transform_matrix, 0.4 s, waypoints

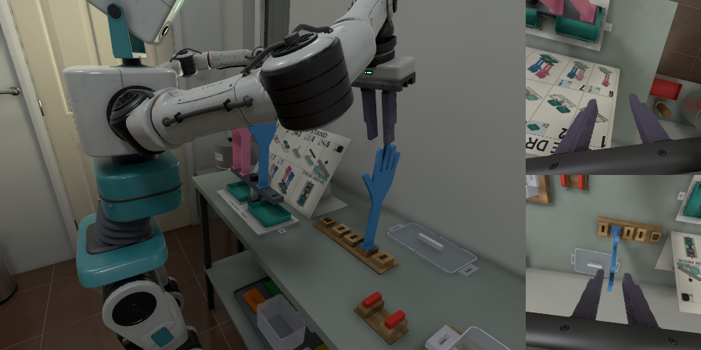R 518 -378 346, 35 0 -94, 0 100 0, 32. L 564 240 259, 0 0 -100, -37 93 0, 54. Base. Camera -17 -749 497, 48 79 -39, 86 -51 2
right matrix: -0.939 -0.001 0.345 0.518 0.000 1.000 0.002 -0.378 -0.345 0.002 -0.939 0.346; gripper: 0.032
left matrix: -0.930 -0.367 0.003 0.564 -0.367 0.930 0.003 0.240 -0.004 0.002 -1.000 0.259; gripper: 0.054
base: 0.000 0.000 0.000

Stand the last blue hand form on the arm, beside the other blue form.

right matrix: -0.939 0.008 0.343 0.561 0.008 1.000 -0.001 -0.380 -0.343 0.002 -0.939 0.225
